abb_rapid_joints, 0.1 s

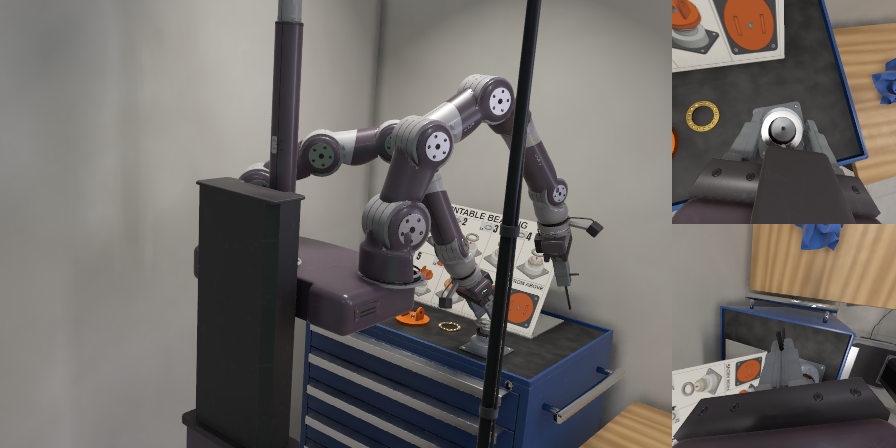R joints 20 16 30 94 0 17 -128, 499 -348 215, 35 -12 -93, -90 -32 -30, 4. L joints -49 56 10 89 65 -18 -40, 469 -189 86, 54 -21 -81, -35 -93 0, 58. Torso joints 914. Base. Camera -1048 -1006 701, 73 64 -24, 67 -74 6
T_ROB_R: MoveAbsJ [19.8,16.2,30.5,94.4,0.4,17.0,-127.8], vmax, fine, tool0;
T_ROB_R: g_MoveTo 4.2;
T_ROB_L: MoveAbsJ [-49.0,55.9,9.9,89.4,64.7,-17.7,-40.0], vmax, fine, tool0;
T_ROB_L: g_MoveTo 58.5;
Set_torso [913.6];
Set_base [0.0,0.0,0.0];

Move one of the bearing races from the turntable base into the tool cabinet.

T_ROB_R: MoveAbsJ [19.7,16.1,30.5,94.5,0.1,16.9,-127.5], vmax, fine, tool0;
T_ROB_R: g_MoveTo 0.2;
T_ROB_L: MoveAbsJ [-45.9,45.7,22.4,91.6,39.7,-17.4,-22.5], vmax, fine, tool0;
T_ROB_L: g_MoveTo 52.5;
